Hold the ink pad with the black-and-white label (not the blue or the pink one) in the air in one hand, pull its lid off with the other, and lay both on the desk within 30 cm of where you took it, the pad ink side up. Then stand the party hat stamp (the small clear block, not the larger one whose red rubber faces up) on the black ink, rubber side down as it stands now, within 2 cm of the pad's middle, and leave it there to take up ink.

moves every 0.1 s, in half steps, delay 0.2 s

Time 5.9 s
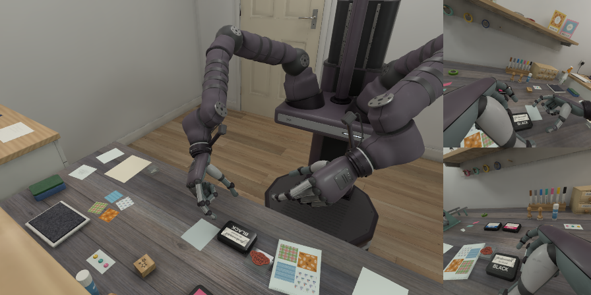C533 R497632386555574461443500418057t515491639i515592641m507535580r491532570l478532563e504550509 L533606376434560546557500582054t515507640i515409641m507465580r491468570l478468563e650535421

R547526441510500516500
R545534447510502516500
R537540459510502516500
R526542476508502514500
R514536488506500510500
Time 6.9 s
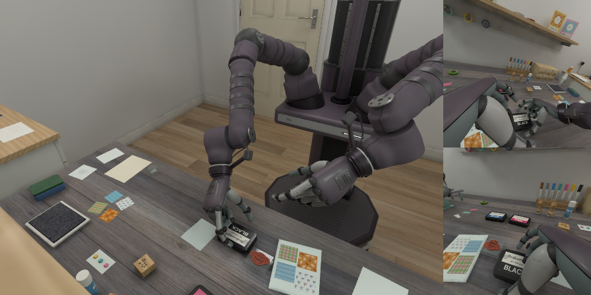C533 R506644375545584469442500418057t515491639i515592641m507535580r491532570l478532563e520550489 L533606375434560546557500582054t515507640i515409641m507465580r491468570l478468563e650534421

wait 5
R500500504
R500506504
R500510502
R500512502
R500512502
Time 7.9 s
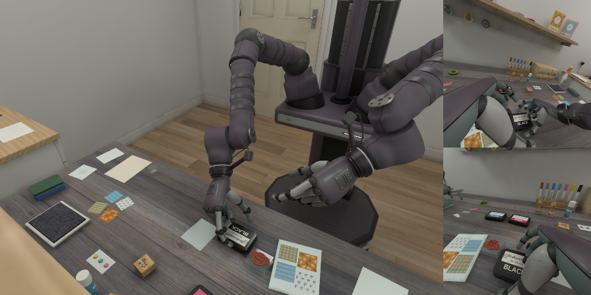C533 R506645375544584469442500418057t515491639i515592641m507535580r491532570l478532563e520551489 L533606375434560546557500582054t515507640i515409641m507465580r491468570l478468563e650535421

R500512502
R500512502
R500512502
R502512502
R502512502
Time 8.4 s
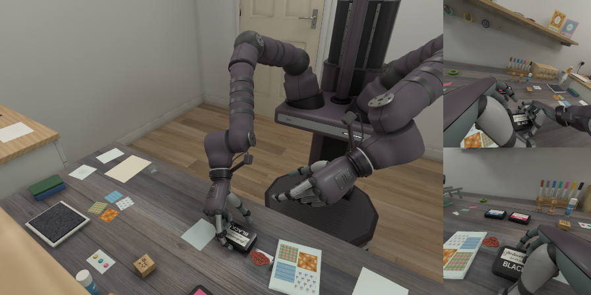C533 R506648375544584469442500418057t515491639i515592641m507535580r491532570l478532563e520553488 L533606375434560546557500582054t515507640i515409641m507465580r491468570l478468563e650535421

R502510502
R502498502i499501500
hold
Rt499501500
hold
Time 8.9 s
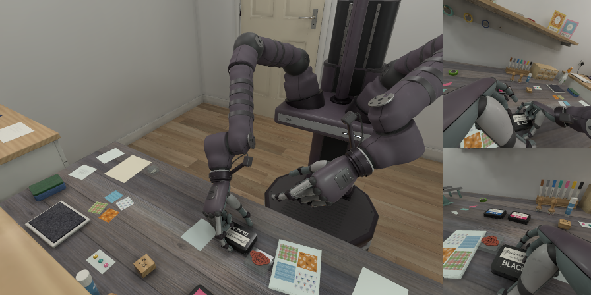C533 R505649375544584469442500418057t516491639i515592640m507535580r491532570l478532563e520553488 L533606375434560546557500582054t515507640i515409641m507465580r491468570l478468563e650535421

Ri499501500
hold
R500498502498500498500t500506500i500495500
R500498502494500490500
R498496504490500484500t500506500
R496494504t499505500i500495500
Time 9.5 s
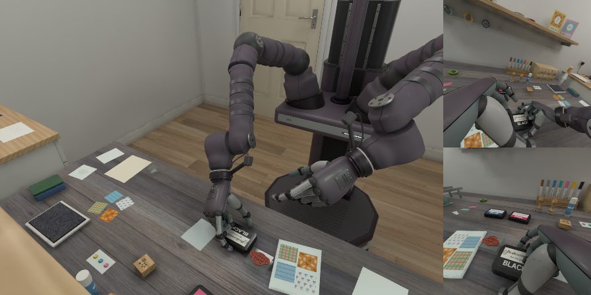C533 R506648375547582467442500418050t515497639i515588640m507535580r491532570l478532563e519554489 L533606375434560546557500582054t515507640i515409641m507465580r491468570l478468563e650535421

Rt500505500i500495500
Rt500505500i500495500
Ri500495500
Rt500503500i500495500
Rt500498500i500499500
